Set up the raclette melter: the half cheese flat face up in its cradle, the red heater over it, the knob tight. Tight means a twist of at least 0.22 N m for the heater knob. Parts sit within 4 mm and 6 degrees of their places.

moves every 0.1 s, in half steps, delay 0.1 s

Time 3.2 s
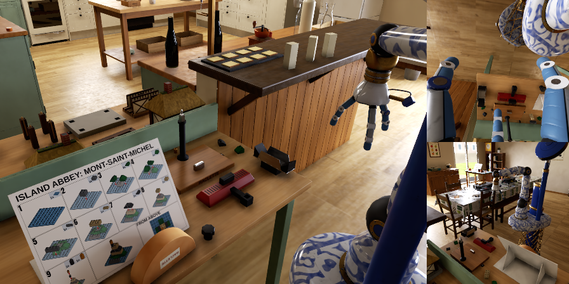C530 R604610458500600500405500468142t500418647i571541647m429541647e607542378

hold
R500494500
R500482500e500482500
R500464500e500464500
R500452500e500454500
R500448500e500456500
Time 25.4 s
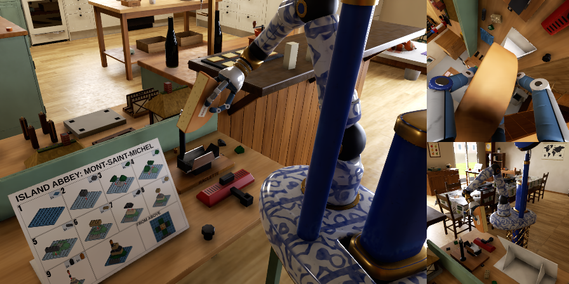C530 R497613507433560458564519425045t500454647i520513644m482513645e560530467

R523548575
R522558567499502502500
R519564560
R514572549
R511578537
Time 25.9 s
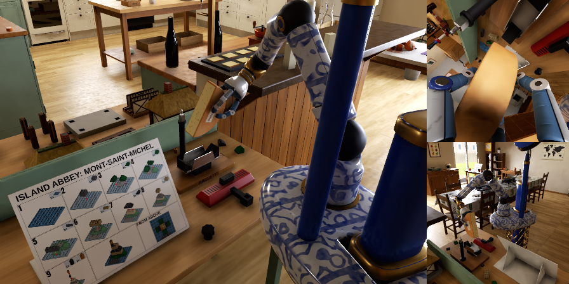C530 R503629525432560457564518425045t500454647i520513644m482513645e553541485

R508572523
R504560512
R501534507e487524516
hold
hold
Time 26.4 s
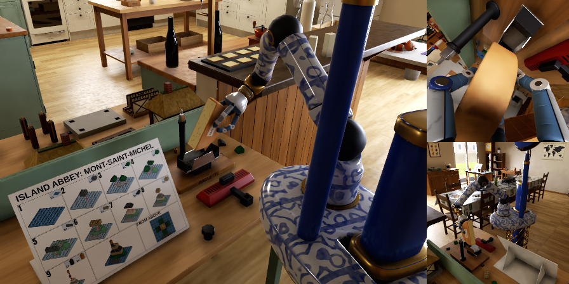C530 R504644530432560457564518425045t500454647i520513644m482513645e549553496

hold
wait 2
R503494499
hold
R503494499
R502494501501500503500
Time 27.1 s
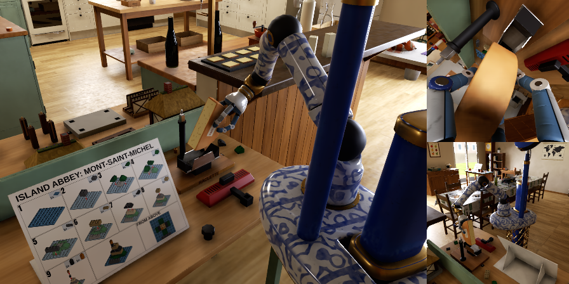C530 R504644529432560458563518425045t500454647i520513644m482513645e549553495

hold
hold
R502508494496498505500
R502518490493498506500
R502522494494498504500
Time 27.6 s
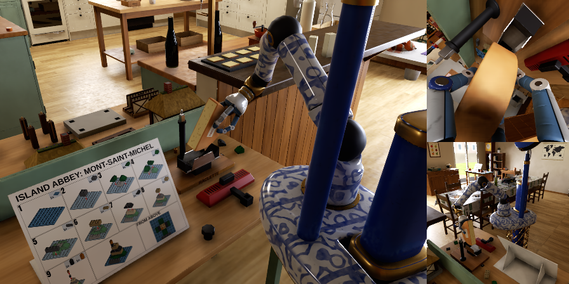C530 R504645529432558456564518425045t500454647i520513644m482513645e549553496

R502520496
R503514499
R503508499
R505504498
R507504494
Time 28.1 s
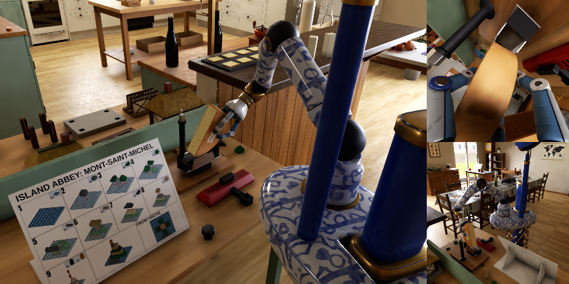C530 R504650528432557455564517425045t500454647i520513644m482513645e548557499

R506504496
R503506499498500499500i497484496m500483496
R496512505492500494500
R491516511486500488500
R487520516483500484500
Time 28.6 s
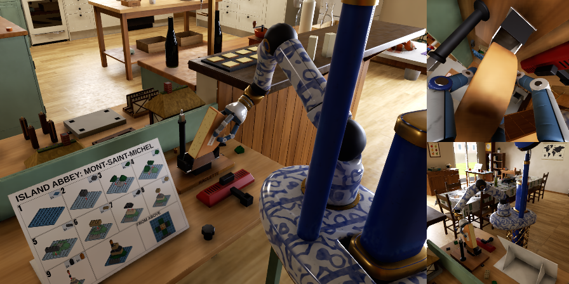C530 R504654528433557452564512425045t500453647i520512645m482513645e548559500

R487522516482500486500
R492520510
R498516504496502498500
R500508500
hold
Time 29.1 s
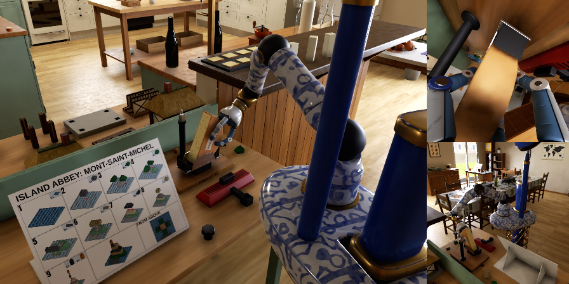C530 R502660531438558447565498424045t500453647i520512645m482513645e544568504

R502496501502500501500
hold
R502500501t500521495i495492497m502491497
Rt500507499i499496499m500496499
R502498501500500500500t500499500i501500500m499500500
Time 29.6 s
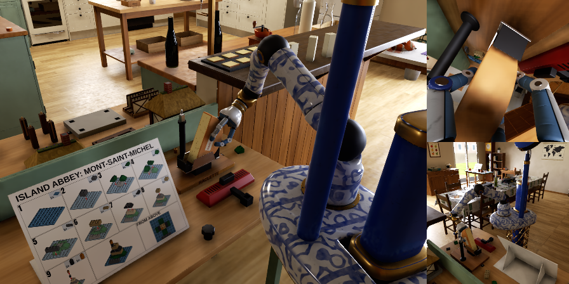C530 R502660530438558447565499424046t500454647i519513645m482514645e544568504

Rt500498500m499500500
Rt500498500i503500500m498500500
Rt500498500i503500500m497500500
R500500500t500495500i508503500m492502500
Rt500491500i520509501m479508501
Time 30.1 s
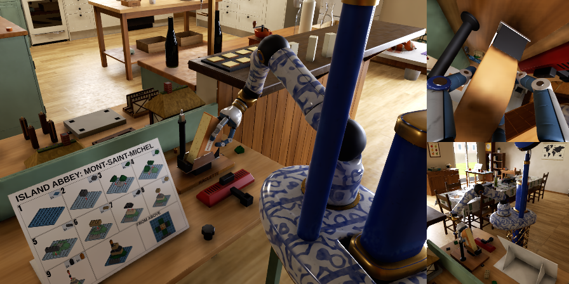C530 R502660531438558447565499424052t500450647i522515645m480515645e544568505

Rt500493500i521511501m473511501
Rt500498500i514508501m482508501
Rt500502500i506503500m493504500
Rt500504500
Rt500505500m501499500
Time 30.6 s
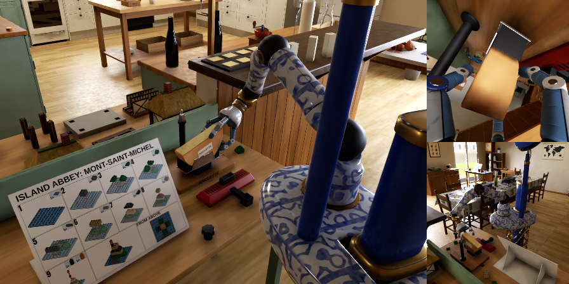C530 R502660531438558447565499424087t500444647i542524646m457525646e544568505

Rt500505500
Rt500505500
R502496501t500499500i504503500m496502500
R513486512t500493500i508505500m492505500
R524474521
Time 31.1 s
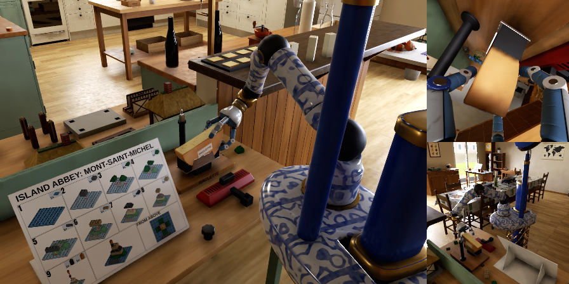C530 R502659531438558447565499424085t500449647i544525646m456525646e544568504

R530466527
R532462528
R534462529
R533460531
R525454523507496499500
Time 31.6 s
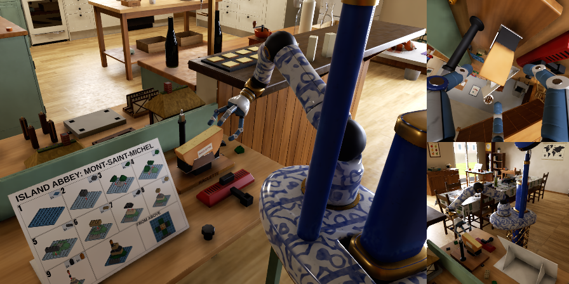C530 R510650538438558447565499424099t500442647i550529646m450529646e549566506

R518446514518490499500
R504442502532482496500
R493444491542474493500
R481448479545470490500
R475452472543468490500e476440421
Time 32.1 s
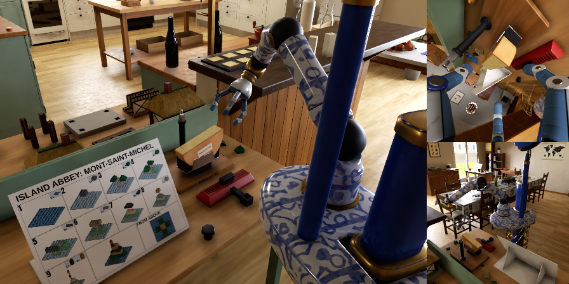C530 R512637540448573455575514436100t500442647i550529646m450529646e550555498

R469458466541466489500
R466464462542464487500
R464470461541462484500
R461474458537462483500
R459480457534460481500
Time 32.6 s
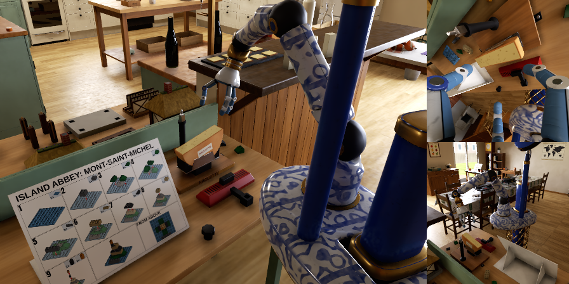C530 R505627531470592474593523471100t500442647i550529646m450529646e546541477

R459484457534460480500
R459488457533460479500
R460494455529460477500
R464506461522466479500
R471516471516474483500
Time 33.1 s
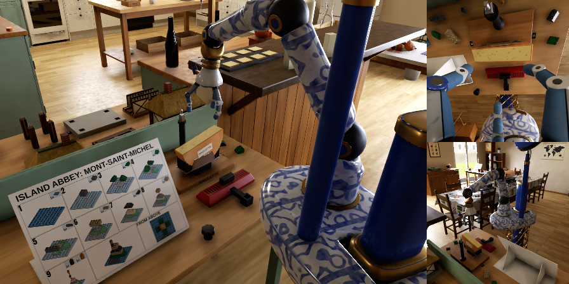C530 R495625520494600495599506512100t500442647i550529646m450529646e542536462

R485512485508486490500
hold
hold
hold
hold
hold
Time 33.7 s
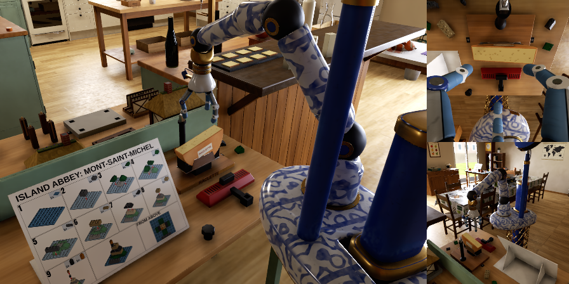C530 R492627518501600500598499520100t500442647i550529646m450529646e539537458

R500502500
hold
hold
R502500501
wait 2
R510520508t500507500i495497500m505497500
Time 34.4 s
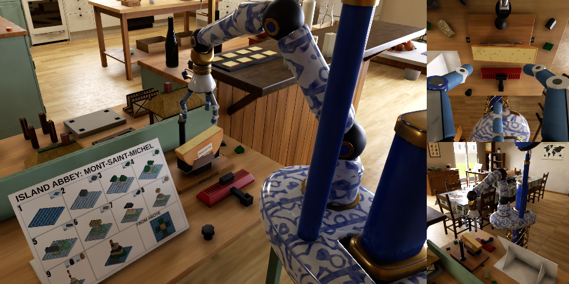C530 R492627518501600500598500520100t500442647i550529646m450529646e539537458

R519540517500498500500t500513500i490494500m510494500
R525552523500496500500i489494500m511494500
R527554524i495497500m505497500
R528554522500498500500t500503500i496498500m504498500
R524554521500496500500t500504499i494496499m506496499
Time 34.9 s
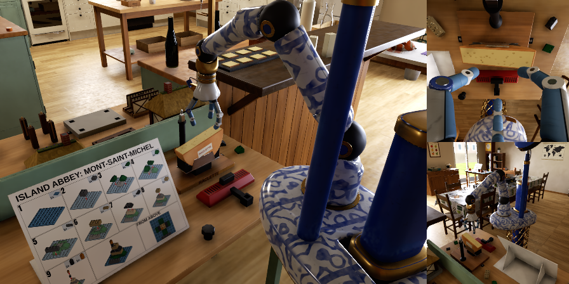C530 R497637522501600500598499522077t500455647i541523646m459523646e537539462

R518548518t500501500i498499500m502499500
R512540513t500505500i495497500m505497500
R507534509t500499501i501501501m499501501
R506530507t500499500
R507526505t500497500
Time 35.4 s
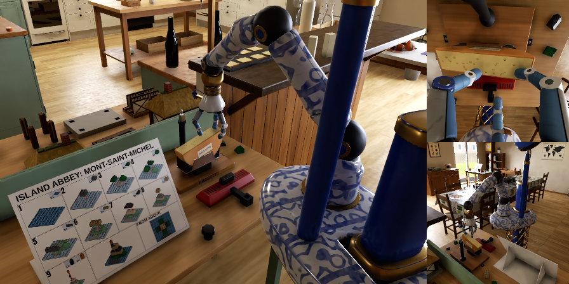C530 R501649526501600500597499524067t500459647i536521646m464521646e534543467

R505522504i503502501
R502514501i504503501
R500506500
Ri504503501
Ri504503501
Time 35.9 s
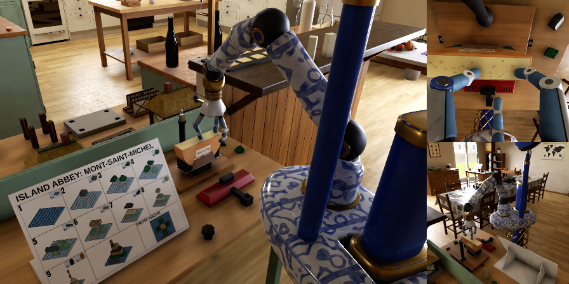C530 R502653527500600500597500524071t500456646i537521646m462522647e534544468

hold
hold
hold
R511498509t500497500i504503500m497502500
R521490517t500492501i507504500m494503500
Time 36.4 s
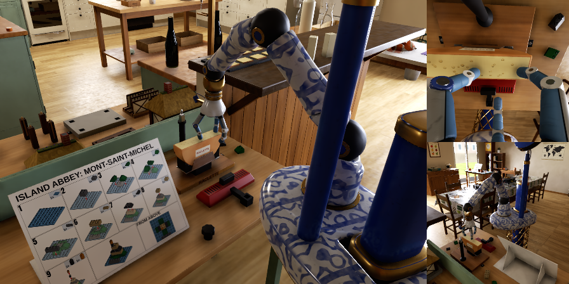C530 R502653527500600500597500524074t500456646i540523647m462522647e534544469

R525482523t500493500i506503499
R521478522t500496500i502501500
R518470518i499499500
R512462513i498499500
R500458500
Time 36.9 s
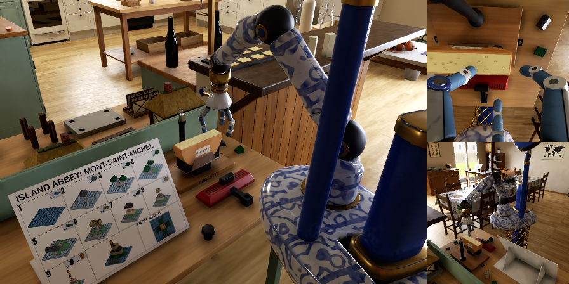C530 R507647532501600500597499524086t500449647i545526647m457525647e537543470

R486462486
R473474471
R465490464
R462498461
R462500461
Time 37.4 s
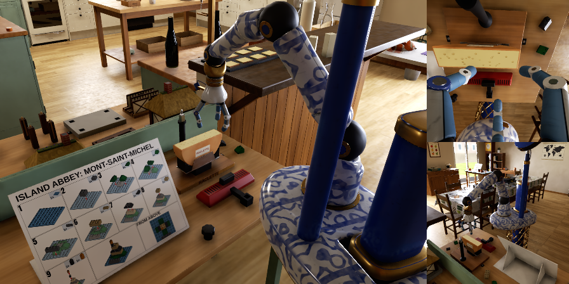C530 R502641526501600500597499524085t500449647i544525647m456525647e538540466

R463500459
R460500460
R462500461
R465500464
R479500478
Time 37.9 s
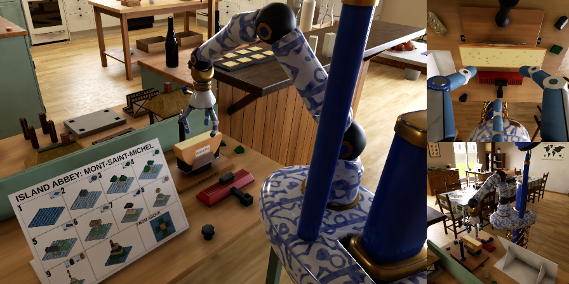C530 R492641516501600500597499524085t500449647i544525647m456525647e535540460

R492500492
hold
hold
R517508518t500505500i496498500m504498500
R533516535
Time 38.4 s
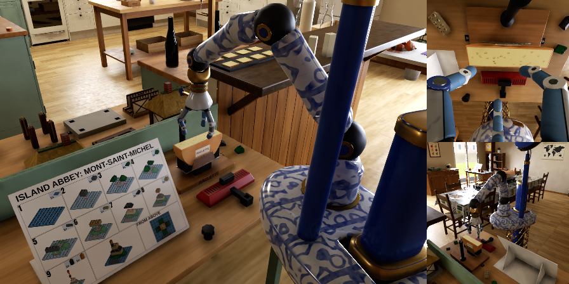C530 R490641514501600500597499524085t500449647i544525647m456525647e535540459

R541520543t500505500i496498500m504498500
R541522543t500501500i499499500
R536524539t500506499i492495499m508495499
R532526533t500502500i498499500m502499500
R518528518t500506499i493496499m507496499
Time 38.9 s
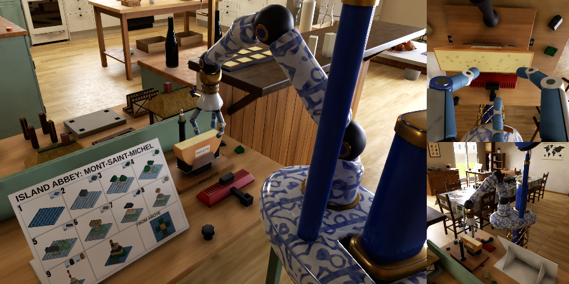C530 R500647525501600499597499524071t500456646i538522646m463521646e535542466

R508528508t500499500i502501500m498501500
R502526501
R502520501
R502512501
hold
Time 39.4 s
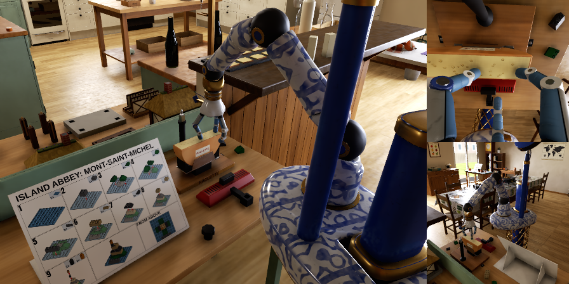C530 R502653527500600500597500524071t500456646i538522646m463521646e534544469

hold
R503478497500494500500t500499501
R507454488500482500500
R516446467500452500500
R524456447500424500500
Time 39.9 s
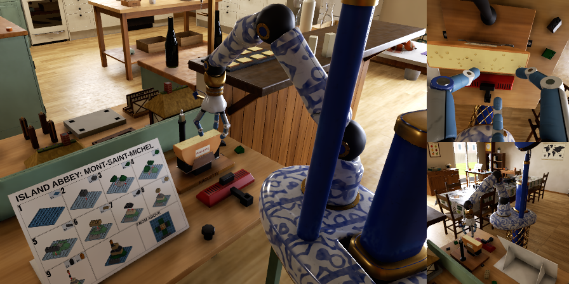C530 R503647525500600500594500534072t500455647i538522646m462522646e537542467

R529476434500408500500
R532498429501402498500
R529524434499400497500
R526546442498400499500
R520562456497402501500
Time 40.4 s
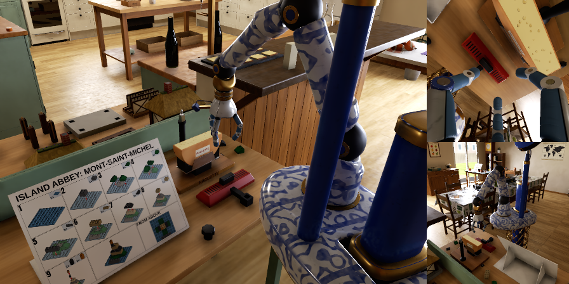C530 R510647508501600500535499594072t500455647i538522646m462522646e549532460

R516570467500402500500
R512576477500402500500
R509576484498406499500
R506572492497422501500
R502560496499442502500
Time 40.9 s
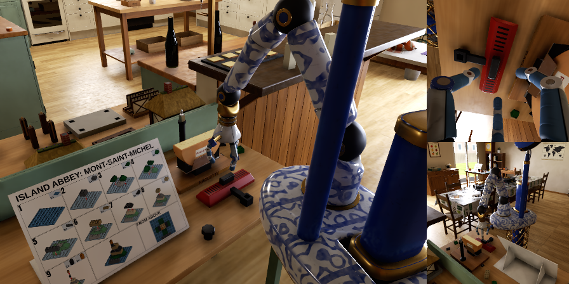C530 R514666501501600500450500587072t500455647i538522646m462521646e547536468

R501536498499468502500
hold
hold
hold
R502518501t500506499i495497500m505498500
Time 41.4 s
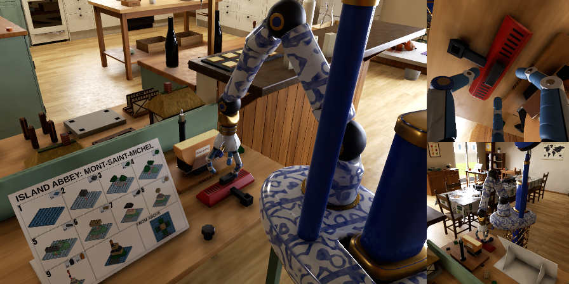C530 R514672501500600499433500575072t500455647i538522646m462521646e544540474

R506536502501500498500t500512499i490495500m510495500
R506542502t500512500i490494500m510494500
R503536499t500511500i490494500m510494500
R503520499t500511500i490494500m510494500
R500506500t500512500i490494500m510494500
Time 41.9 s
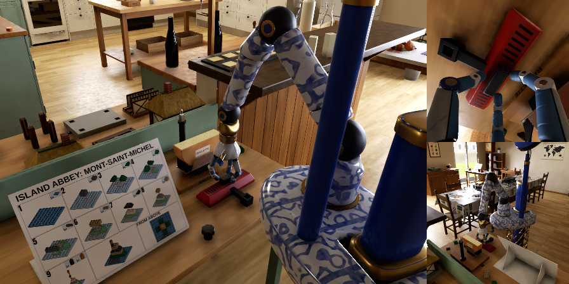C530 R514681501501600500433501575046t500469646i527516646m473515646e540545478

Rt500512500i490494500m510494500
Rt500510500i490494500m510494500
Rt500507497i492495496m508495496
Rt500515491i484489489m516489489
Rt500522486i478484482m522484482
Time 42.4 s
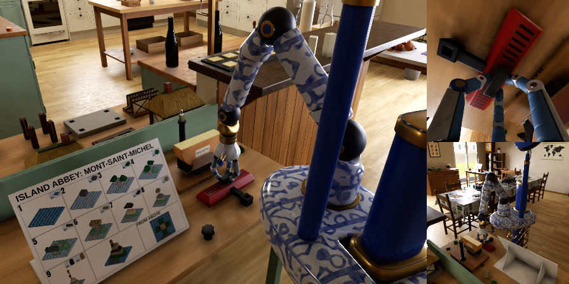C530 R514681501501600500433501575024t500478648i515511646m485511646e539545478

Ri483485487m517485486
Rt500526487i489485492m511484491
Rt500524488i493484494m507484494
Rm506483493
Ri494483493m506482493
hold
Rt500525487i495483493m505482493
hold
Rt500526486i496482493m503482493
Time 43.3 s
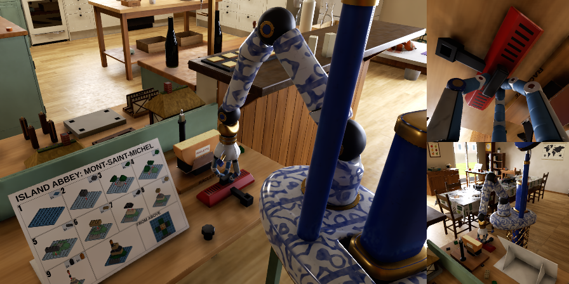C530 R514681501501600500433501575014t500477647i507509642m494509642e539545478

Ri497482493
Ri498482494m502481494
R500494500
R500476500i499482494m501481494
R505456504500498500500
R521452524500488500500t500528485i500482494m500481494
R539456546500472500500e546478510
R551454566500448500500e561480521
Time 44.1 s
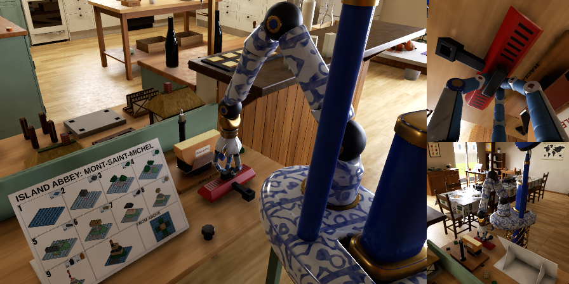C530 R516675502501600500431500572014t500476647i508508642m493508642e544541476

R552448573500428500500e568482524
R547438575500414500500e570484520
R539430574500410500500e566486514
R529422572500410500500e558488507
R520416567500410500500
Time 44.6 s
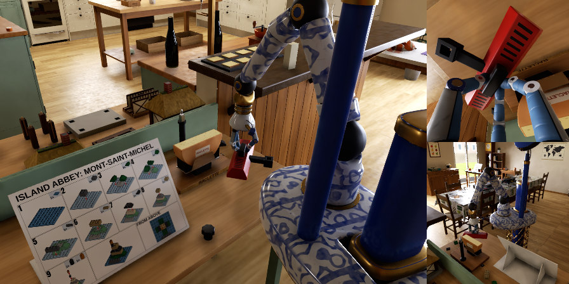C530 R528661521500600500401500516014t500476647i508508642m493508642e562536481

R507410561500410500500i500482495m499482495
R497406555500410500500
R485404548500410500500
R474404541502410501500
R463404532502410501500
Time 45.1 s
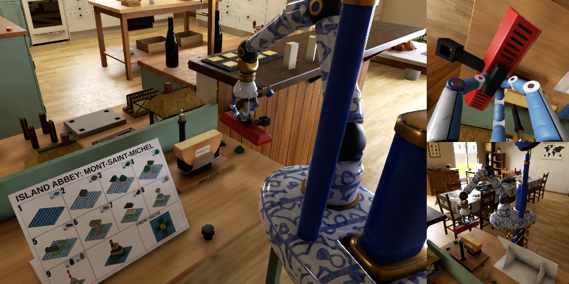C530 R530637537500600499422500438014t500476647i508508643m493508642e572534481

R450408521500410500500t500529484
R434418503500408500500
R423434488502410501500
R413452469501410503500
R413476453499412502500
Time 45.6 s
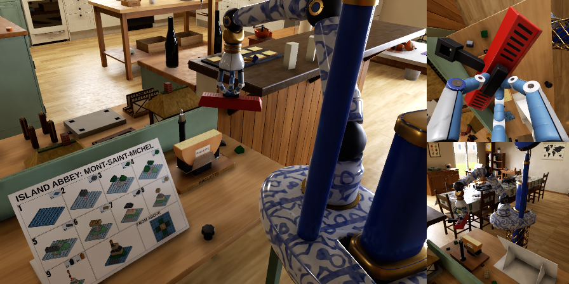C530 R515615541501600500493500400014t500476647i508508643m493508643e570536484

R415498443502414501500
R421514439502420501500
R437522442499442502500
R456522456499466502500
R478512476501484503500
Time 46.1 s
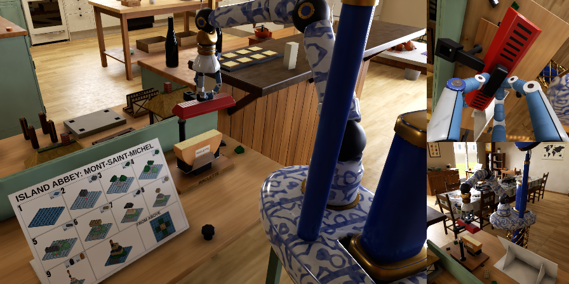C530 R494616527501600500561499421014t500476647i508508643m493508643e562539487

hold
R501496498
R500494500500502500500
R500496500
R501498498
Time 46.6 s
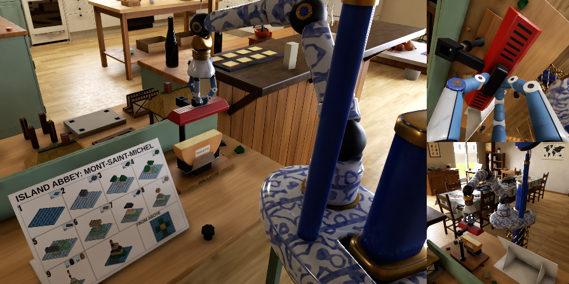C530 R491618524500600500567500425014t500476647i508508643m493508643e561540487

R502510496503502499500
R500522494505502498500
R498524495
R502518496
R503514497
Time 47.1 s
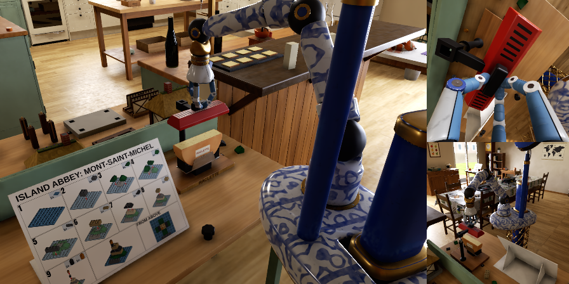C530 R490622523502600502566500425014t500476647i508508643m493508643e560540487

R504514495
R503516497
R500520500
R499524502
R497524503
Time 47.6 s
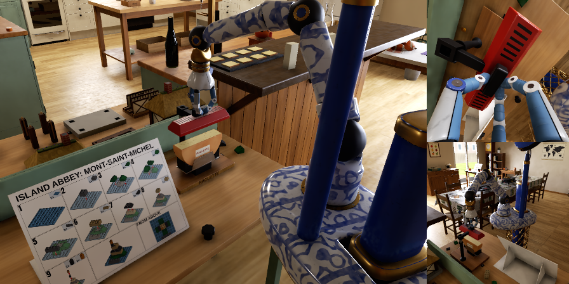C530 R491627522502600502566500425014t500476647i508508643m493508643e560541488

R499524502
R500522500
R500510500
R500500500
hold
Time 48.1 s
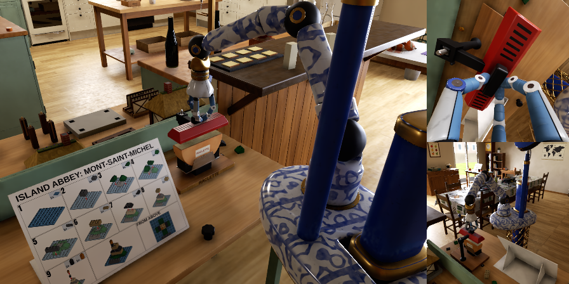C530 R490634523501600502566500425015t500476647i508508643m493508643e558543490

hold
R502500501500500500500t500516494i499493498m501492498
Rt500499500i499500500m501500500
Ri501500500m499500500
R500496500t500498500i502500500m498500500
Rt500498500i503500500m497499500
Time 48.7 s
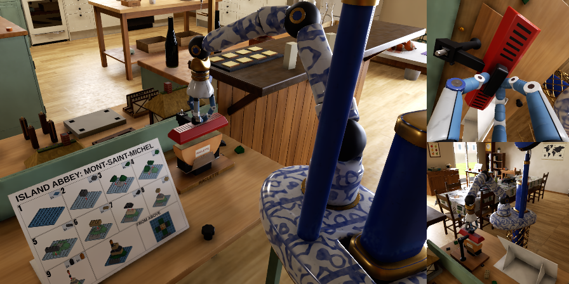C530 R491634523502600502566500425018t500474647i508510644m493510643e558543490

Rt500497500i503500500m497500500
Rt500495499i512503501m487504501
Rt500497499i516504502m483505502
Rt500500499i518505503m482505503
Rt500502500i508503502m491502502
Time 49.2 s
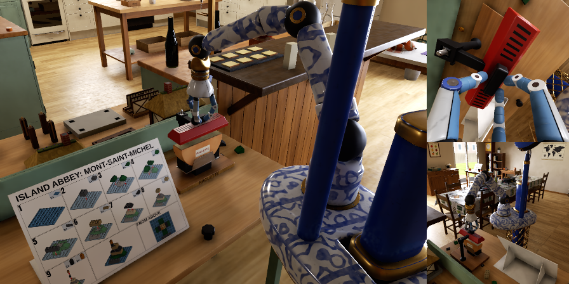C530 R490634523501600502566501425033t500470646i518512644m482513644e558543490

Ri502501501m498500501
hold
Ri498499500
hold
hold
R500476500t500493500i505503500m495503500
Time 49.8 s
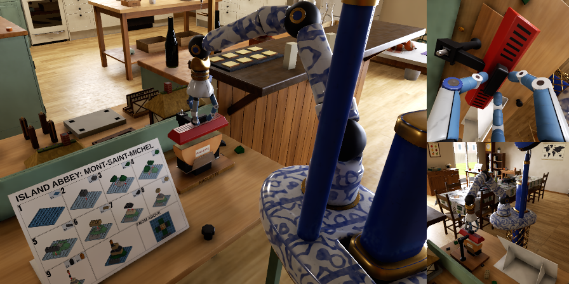C530 R490634523501600502566501425042t500472646i525514646m475514646e558543490

R502454496t500488500i510506500m490506500
R503446477500496500500t500483500i515509500m486508500
R505456452500492500500t500487500m488507500
R506480422500484500500
R508506402498478499500
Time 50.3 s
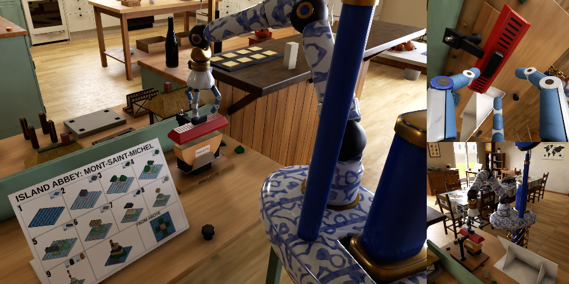C530 R491624516501600502569501427073t500455646i538522646m462522646e561539485

R510524396498474499500
R510534398498472499500
R510540398498472499500
R508544402497474501500
R508548402497474501500
